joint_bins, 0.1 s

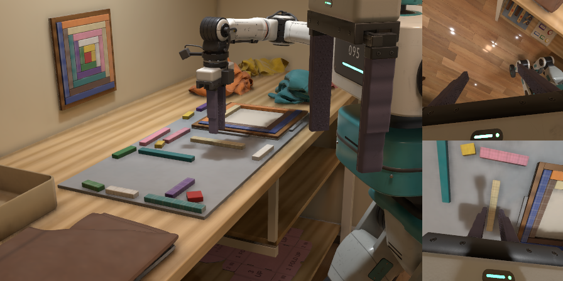R joints 72 80 -66 122 -89 97 80, 356 -362 60, 0 0 -100, -62 -78 0, 30. L joints -4 125 21 89 126 -103 11, 369 450 301, 0 0 -100, 0 -100 0, 128. Torso joints 273. Base. Camera 620 998 507, -17 -93 -33, -98 19 -2

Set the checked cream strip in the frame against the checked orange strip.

123 129 125 129 124 122 127 59 128 128 128 128 128 128 128 255 128 128 128 128
